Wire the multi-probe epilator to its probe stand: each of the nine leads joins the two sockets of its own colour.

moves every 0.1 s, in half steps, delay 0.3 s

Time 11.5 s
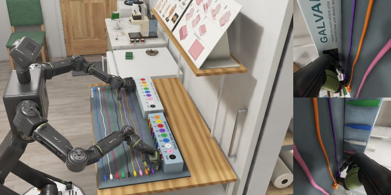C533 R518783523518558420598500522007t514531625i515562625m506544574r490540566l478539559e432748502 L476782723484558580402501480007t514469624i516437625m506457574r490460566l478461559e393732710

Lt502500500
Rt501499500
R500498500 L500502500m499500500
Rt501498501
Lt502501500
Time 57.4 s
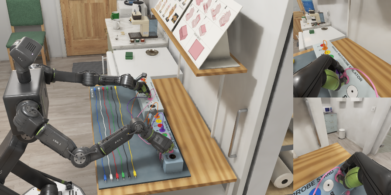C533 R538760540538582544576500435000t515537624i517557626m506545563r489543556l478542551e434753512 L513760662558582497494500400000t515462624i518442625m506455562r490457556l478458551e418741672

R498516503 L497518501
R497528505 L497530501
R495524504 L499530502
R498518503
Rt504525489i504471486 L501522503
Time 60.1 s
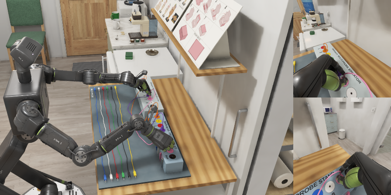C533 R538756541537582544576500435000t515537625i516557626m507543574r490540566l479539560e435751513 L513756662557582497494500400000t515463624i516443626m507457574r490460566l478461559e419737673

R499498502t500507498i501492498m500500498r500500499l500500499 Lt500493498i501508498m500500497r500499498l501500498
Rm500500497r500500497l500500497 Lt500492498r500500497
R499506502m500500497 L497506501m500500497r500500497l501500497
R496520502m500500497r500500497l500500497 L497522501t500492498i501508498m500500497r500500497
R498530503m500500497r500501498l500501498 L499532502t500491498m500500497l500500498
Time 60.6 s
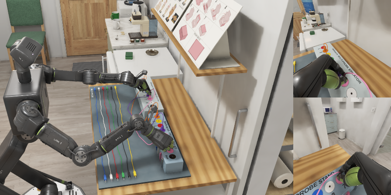C533 R538756541537582544576500435000t515539625i516554626m507543574r490540566l479539560e435751513 L513756662557582497494500400000t515462625i516445626m507457573r490460565l478461559e419737673

R504538505r500501498 L505538503i501508497m500500497r500499498l500499498
R507540504 L507540504
R504532500i501491497m500500499 L503538507
R498526499t499508497r500500499l500500499e495502490 L494530506
R494526498e493504489 L492530502
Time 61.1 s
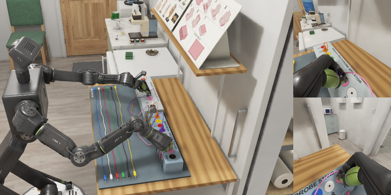C533 R538758541539581544576499435000t516538625i516554626m507543569r490541561l479540555e435753513 L513758662559581497494500400000t517462626i516446626m507456568r490459561l479460555e419739672

R494518501m500501499 L493522500
R497504505 L498510499
R500498507 L501504498
L500504500
R497500505
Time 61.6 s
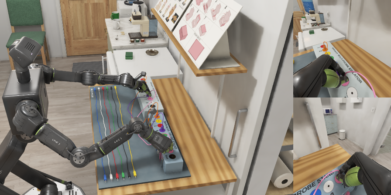C533 R538759540539581544576499435000t517538625i516554626m507544568r490541560l478540555e434752512 L513758662559580497494500400000t518462626i516446626m507456567r490459560l479459554e418740673

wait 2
Rt500507498i501493498 L496504502t499492497i501507498
R498498503t499501499i500499499m500499503r500500502l500500502 L496502502t498499498i500501499m500500503r500500502l500500502
R498496503t499495499i499506499m500500505r500498503l501499504 Lt498505499i499495499m500500506r500502503l501502503
R496496502t499493500i499508499m500500506r500498504 L496498502t498507499i499493499m500500506r500502504l500502503
R493490500497498501500t500493500i499508499m500499503r500499503l501499503 L490492501501502503500t499507499i499492499r500500502l500501503
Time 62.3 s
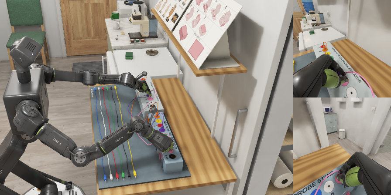C533 R538758540538582544576500435000t516538625i516555626m507544567r490541560l478540555e435752512 L513758662558582497494500400000t517461626i516445626m507456567r490459560l479459554e418739672

R490484494494496501500t500496500i499504500m500500502l500500502 L483480501504506505500i499495500r500500502l500500502
R488470490486492503500t500499500i500501500r500501501l500500501 L475460503508510510500t500502500i500498500r500499501
R482460487481490504500r500501501 L465446506514516516500r500499501
R477452483475486506500 L454446516519520519500
R473454483473484509500 L445454527519522522500t500499500
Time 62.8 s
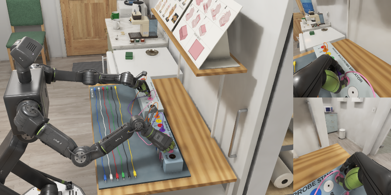C533 R537757540535584542577499437008t515530624i515563625m507544574r490539565l479539559e435750511 L511756662555584497491502400008t515470624i515437625m507456574r490460565l479461559e418737674

R467458481471484508500 L439468537518522523500e477480554
R460466482472484506500 L438478546519524522500e470482562
R452476482472484506500 L436488549519524522500
R448482481471484508500 L437492550518522523500
R445492482471484508500 L438498553520522525500
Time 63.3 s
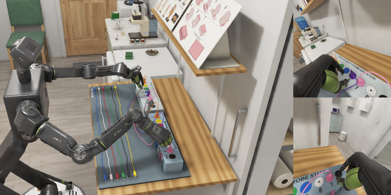C533 R531747534526593526585491448008t515531624i515563625m507544574r490540566l479539560e436743508 L499745667540592502473513405008t515469624i516437625m507456574r490460566l479461559e415732684

R446496485471484508500 L440500554518522523500
R445500486471484508500 L441504555518524523500
R445504486471484508500 L445506557519524522500
R446510485473484509500 L446510558519522522500e447488550
R450514482473484509500 L448512559521522523500
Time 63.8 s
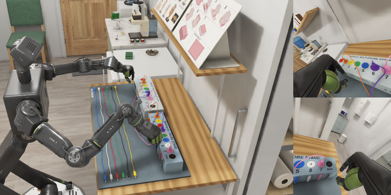C533 R516744528517598501593484466008t515531624i515563625m507544574r490540566l479539560e431741497 L480744683519597514447522418008t515469624i516437625m507456574r490460566l479461559e401730703

R452520482471484508500e473494464 L452514562520522525500
R454526483471484508500e472496466 L456518562518524523500
R460534484473484509500 L458522563519524522500
R466542486473484509500 L459526564519522522500
R475548491472484506500 L464532560519522522500
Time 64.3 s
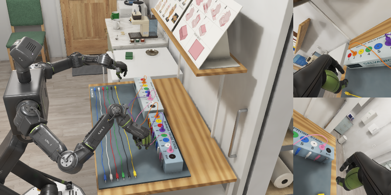C533 R504747523512597480597484483008t515531624i515563625m507544574r490540566l479539560e426741490 L467747698504596528428523434007t515469624i516437625m507456574r490460566l479461559e390728713

R482552495472484506500 L466542554519522522500
R489556498471484508500 L472554544519522522500
R494558501471484508500 L480566532519524522500
R498550503472484506500 L489566514519524522500
R498544503474484507500 L494558501519522522500
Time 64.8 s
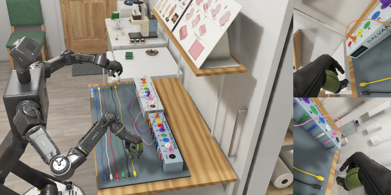C533 R496759519511590457599489502008t515531624i515563625m507544574r490540566l479539560e419743484 L457755715492589546412516455007t515469624i516437625m507456574r490460566l479461559e374728721

R497532501477486507500 L500544496517518518500
R497524501482490505500 L499532497512514515500
R497510501492494502500 L497516498506508509500
R497500501497498501500
hold
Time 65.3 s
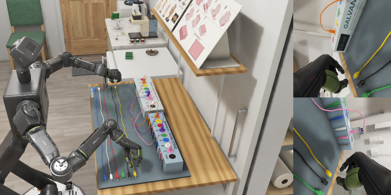C533 R495772519513577437598498518008t515531624i515563625m507544574r490540566l479539560e418746485 L454771719486577563403503476007t515469624i516437625m507456574r490460566l479461559e371732722

R498498499
hold
hold
R499500497 L501498498
hold
R499498497 L499496497
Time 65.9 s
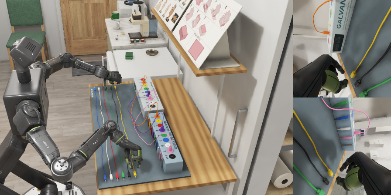C533 R495773519513574434598501520008t515531624i515563625m507544574r490540566l479539560e419746485 L454773719486574565402499479007t515469624i516437625m507456574r490460566l479461559e371732721

hold
hold
hold
R498514499486500496500 L498514499513500501500e512500496
R497530501474498493500 L498530496526500504500e524512489
R496538502471498493500 L499536494530502505500
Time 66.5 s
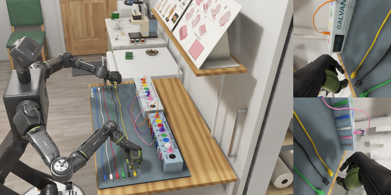C533 R495773518513574434598501520008t515531624i515563625m507544574r490540566l479539560e418746485 L454773719486574565402499479007t515469624i516437625m507456574r490460566l479461559e372733721

R498532503473498495500 L499534494527502505500
R502520504483500497500 L503520499517500503500
R508510503 L506508502
R504508500 L503506502
R500510500 L500512500
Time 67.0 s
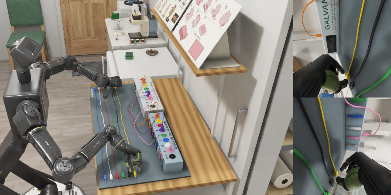C533 R496780518517559421598500522008t515531624i515563625m507544574r490540566l479539560e419750488 L454780719484560579402500480007t515469624i516437625m507456574r490460566l479461559e376736719

R498508499 L498510499
hold
Rt501500500 Lt501497500i500501500
Lt501496499i500503499m500500497r500500498l500499498
Rt501505500i500496500 Lt501493498i501506498r500500497
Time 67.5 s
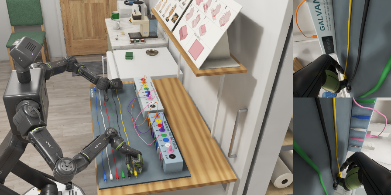C533 R497783518517557420598500521007t514531624i515563625m507544574r490540566l479539560e420752490 L455782719483557580402500479007t514469624i515437625m507456574r490460566l479461559e378738717

L497502501t502485495i502514495m500500497l501500497
Rt501505500i501495500 Lt503478491i504523491m500500497r500500497l501499498
Rt501505500i501494500 Lt503479491i505525490m500500497r500500497l501499498
Rt500505500i501493500 L495500497t502481492m500500497r500500497l500500498
Rt500501499i501495499 Lm500500497r500500497l500500498
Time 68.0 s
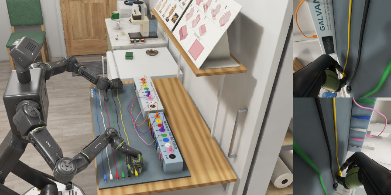C533 R497783519517557420598500521003t515534625i515562626m507544574r490540566l479539560e420752490 L456782719484557580402501480000t515462622i516439624m507456571r490460563l479461556e378738717

R497498498t501511496i502487495m500500499r500500499l500500499 Lt503480491i505525489m500500497l500500498
R497486498504502500500t502521491i504477490m500500497r500500497l500500497 L496490500497498498500t503479491i505524489m500500497r500499497l500499498
R497468498508504498500t504529487i506471486 L496476500493494493500
R498442496518508495500t503521492i504479491m500500497r500500497l501500497 L496454502487488487500t502482493i504521492m500499497l500499498
R498426499525510494500t502513496i502487495m500500497r500500497e510472495 L499440502483484482500t501490497i502513496r499499499
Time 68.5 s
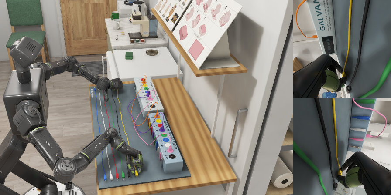C533 R497783519517557420598500521000t515536624i516558626m507544574r490540565l479539559e420752490 L455782719483558580402500479000t515461622i516441624m507456566r490460559l479460553e378738717

R503418514528512494500m500500497r500500497l501501498e520474506 L502430501481482478500t501493498i501509497l500499499
R506422532529514492500m500500497r500500497l500500498e530484524 L504430500480480475500r499499499
R510432551530514493500m500500497r500500497l500500498 L514432497480480475500t501491497r500499499
R514442561530514493500 L523436493479480477500t501489497i501510497
R513448565529514492500m500500497r499501498l500501498 L531440489479480477500
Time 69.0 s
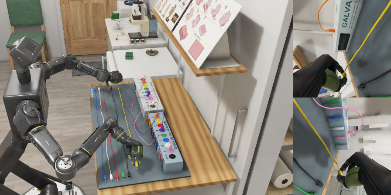C533 R497767521514571431599492512000t515537624i516558626m507544569r491540560l479540555e422747489 L455769719484571569407511466000t515463623i516441625m507455563r490458556l478458551e376734719

R513450565529514492500 L533444485480480475500e532486487
R514452568531514491500m500500497 L536444485480480475500e537486483
R513456570531514491500m500501498r500501499l500501499 L538446484480482475500e539488480
R514462571529514492500 L541452483480482475500e540486478
R516466572529514492500 L541454483480480475500e542488475
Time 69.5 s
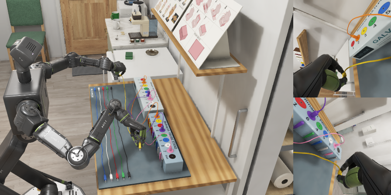C533 R501752539512587453599484495000t515537624i516558626m507544565r490541557l479541552e433746502 L464753716490586551419523446000t515463623i516441625m507455563r490457556l478458551e382730717

R515470573529514492500r500502499 L544458483480480475500
R517472575530512490500 L548462481480482475500
R517480575531512491500 L552470481480482475500
R519482574531514491500 L555476480480480475500
R520488577530514493500 L557480481480480475500
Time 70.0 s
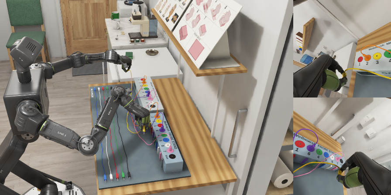C533 R506744560513596477596481477000t515537624i516558626m507545563r490542556l478541551e441743520 L476742711504595532436527428000t515463623i516441625m507455563r490457556l478458551e393727711

R520492577529514492500 L556484486480480475500
R524494574530514490500e505490553 L558488491480482475500
R528496572530514490500t502515495i502486495e507478542 L557492496480480475500t502489496i502512496
R535498567530512493500t503518493i503483493e504480543 L557500503480480475500
R545498559531512491500t503521492i503480492e501486548 L554512508481480474500t502486495i502515495
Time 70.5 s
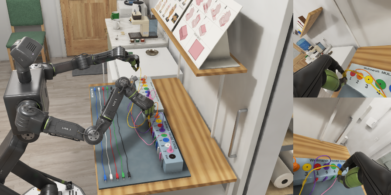C533 R512741582519598503590483460000t515537624i516558626m507545563r490543556l478541551e444742538 L493737706521597516457523413000t515463623i516441625m507455563r490457556l478458551e404726701

R558510539531514491500t503523490i504478490e499492539 L538534507481482474500t502484494i503517493
R563522521530514490500t504525489i505475489e497498527 L518552505480482475500t503481492i504520491
R542538505530514490500t504528487i505473487 L502554504480480475500t502483493i503518493
R515550495530514490500t504527488i504472487 L496546500480480475500t502490497i501510497r500499500
R499548490526512493500t504524490i504475489 L492536497482484479500
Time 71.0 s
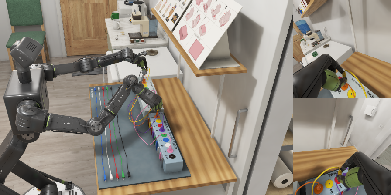C533 R526742598528592527583491445000t515537624i517558626m507545563r490543556l478541551e445738549 L507742707541591503478513403000t515462623i516441625m507455563r490457556l478458551e410727693

R495534492520508494500t503516494i502483493m500500499l500501499 L493522496486488484500t501490497i502512496
R496516495511506498500t503512496i501487495 L494510498492492490500
hold
R498498499500500500500 L498498499500500500500
hold
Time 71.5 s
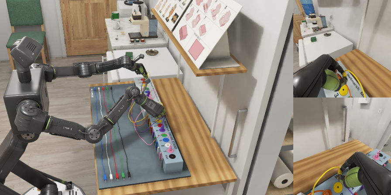C533 R529753599537582543577500436000t515537624i516558626m507545562r490543556l478542551e441748548 L508752707557582497494500400000t515463624i516441625m507455563r490457556l478458551e406738695

Rt501513495i503486495
hold
L498496496
R498496496 L496496495
hold
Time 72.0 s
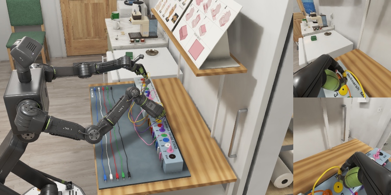C533 R530753599537582543576500435000t515537624i517558626m507545562r490543556l478542550e441749548 L508753708557582497494500400000t515463624i516441625m507455563r490457556l478458551e406738695

hold
R497498498
hold
L498488499
L498474499
L497454498e510472499
L495436497
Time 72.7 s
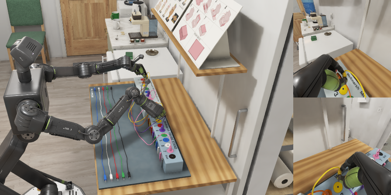C533 R529753599537582543576500435000t515537624i517558626m507545562r490543556l478542550e441749548 L507752707557582497494500400000t515463624i516441625m507455563r490457556l478458551e406738695

L485436498
L464450496
L457484497
L466528497t502487496i502513496
L479554499t502484494i503516494
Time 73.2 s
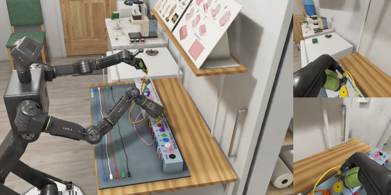C533 R530753599537582543576500435000t515537624i517558626m507545562r490543556l478542550e441749548 L505740707557582497494500400000t515463624i516441625m507455563r490457556l478458551e406732697

L491556499t501489496i502512496
L496544495
L498534496e493510503
L497518498e496504502
hold
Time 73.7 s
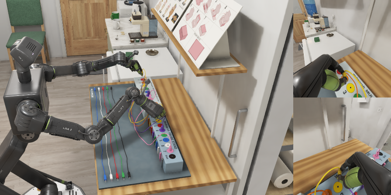C533 R529753599537582543576500435000t515537624i517558626m507545562r490543556l478542550e441749548 L499747707557582497494500400000t515463624i516441625m507455562r490457556l478458551e402739700

hold
hold
R490508505 L512508489
R480516513 L522516481
R477518514 L523516479
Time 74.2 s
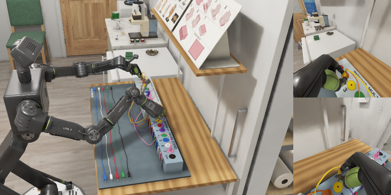C533 R529753599537582543576500435000t515537624i517558626m507545562r490543556l478542550e441749548 L499752707557582497494500400000t515463624i516441625m507455562r490457556l478458551e400741701

R481512512 L519510481
R487510506 L510508488
R492508502 L504508493
R497510498 L499510497
R499512497 L498512499
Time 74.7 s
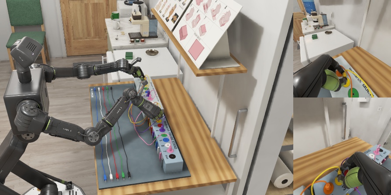C533 R526757602537582543576500435000t515537624i517558626m507545562r490543556l478542550e439752548 L504756703557582497494500400000t515463624i516441625m507455562r490457556l478458551e404741697

R499514497 L498512499
R497512498 L497512498
R497506498 L497508498
Rt501516495i501483494m500500501l500499501 L498506499t501486495i502515494
Rt502518493i502480492 Lt502483494i503518493
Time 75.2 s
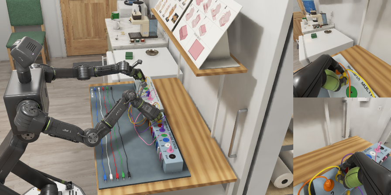C533 R525760602537582544576500435000t515537624i517558626m507545562r490543556l478542550e438754548 L505759703557582497494500400000t515463624i516441625m507455562r490457556l478458551e404743696

Rt502521492i503478491 Lt502481493i504520492
Rt503524490i505475489 Lt502478491i504522490
R498504499t503526489i504473487 Lt502475489i503525488
Rt503528488i504472486 Lt503474489i502526488
hold
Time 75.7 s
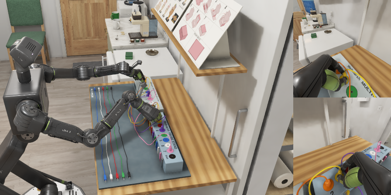C533 R525760602537582544576500435000t515537624i517558626m507545563r490543556l478541551e438755548 L505760703558582497494500400000t515463624i517442625m507455563r490457556l478458551e404743696

hold
R498504499
R498510499 L497506498
R498524499 L498520496
R498530499 L498528496
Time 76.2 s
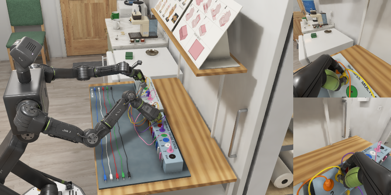C533 R525760602537582544576500435000t514538624i516558626m507545563r490543556l478541551e438755548 L505760703558582497494500400000t515462624i516441625m507455562r490457556l478458551e404744696

R498524499
hold
hold
hold
Lt502476489i505525488
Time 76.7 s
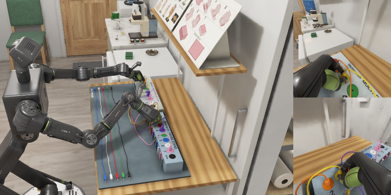C533 R525762602538581544576499435000t515538624i517558626m507545563r490543556l478541551e438756548 L504762703558581497494500400000t516462624i516441625m507455562r490457556l478458551e403745695

R499512502t503524490i504475489m500499501r500500501 L501508498t500488496i502513496
R499504502t502512496i502487495m500498504r500497503l501500501 L501502498t500501500i500499500
R499502502t500499500i499499499m499500506r500497506l501498505e504494498 L502500497t500502500i500498500
R497502501t500496500i499503500m499499509r500499506l501498508 L499498497i500498500
R498490499t500495500r500500504 L499484497
